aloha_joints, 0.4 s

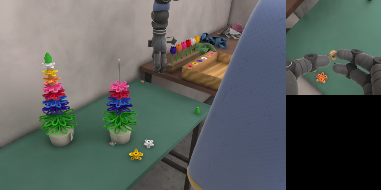R joints 114 40 -118 113 -73 12 10, 708 -226 181, -1 -1 -100, -87 50 0, 7, tips 0 -17 159, 15 15 161, -15 9 159. Torso joints 591. Camera -119 553 674, 67 -56 -49, -63 -78 3
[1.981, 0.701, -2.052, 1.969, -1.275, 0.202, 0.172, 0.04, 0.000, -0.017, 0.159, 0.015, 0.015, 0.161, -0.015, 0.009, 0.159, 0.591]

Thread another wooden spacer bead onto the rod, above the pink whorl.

[2.083, 0.590, -2.036, 2.005, -1.251, 0.317, 0.414, 0.00, 0.000, -0.014, 0.158, 0.015, 0.010, 0.159, -0.015, 0.009, 0.160, 0.591]
